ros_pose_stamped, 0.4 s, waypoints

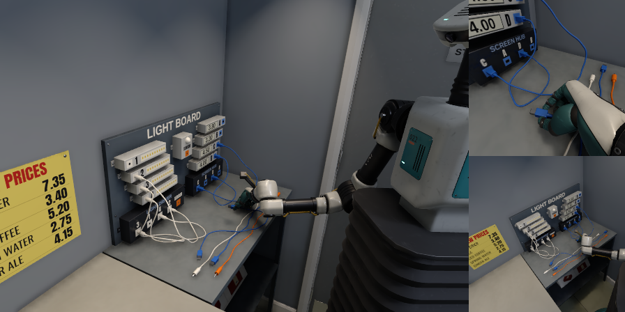R 448 -461 15, 57 -14 -81, -26 -97 -2, 5, tips 15 33 125, 16 62 126, 7 43 74, -10 40 66, -22 39 59. Base. Camera 566 663 701, -8 -92 -38, -100 6 6
pose: {position: {x: 0.4485, y: -0.4605, z: 0.0148}, orientation: {x: 0.943, y: -0.125, z: 0.308, w: 0.033}}
gripper: {position: 0.0047}
thumb: {thumb_x: 0.0150, thumb_y: 0.0329, thumb_z: 0.1246}
index: {index_x: 0.0156, index_y: 0.0618, index_z: 0.1264}
middle: {middle_x: 0.0067, middle_y: 0.0434, middle_z: 0.0738}
ring: {ring_x: -0.0096, ring_y: 0.0402, ring_z: 0.0659}
little: {little_x: -0.0215, little_y: 0.0394, little_z: 0.0593}
base: {forward: 0.0000, left: 0.0000, turn_left: 0.000}

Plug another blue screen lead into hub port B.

pose: {position: {x: 0.4486, y: -0.4594, z: 0.0111}, orientation: {x: 0.942, y: -0.130, z: 0.307, w: 0.030}}
gripper: {position: 0.0005}
thumb: {thumb_x: 0.0185, thumb_y: 0.0599, thumb_z: 0.1133}
index: {index_x: 0.0205, index_y: 0.0333, index_z: 0.1134}
middle: {middle_x: 0.0067, middle_y: 0.0434, middle_z: 0.0708}
ring: {ring_x: -0.0096, ring_y: 0.0402, ring_z: 0.0629}
little: {little_x: -0.0205, little_y: 0.0394, little_z: 0.0563}
base: {forward: 0.0000, left: 0.0001, turn_left: -0.001}
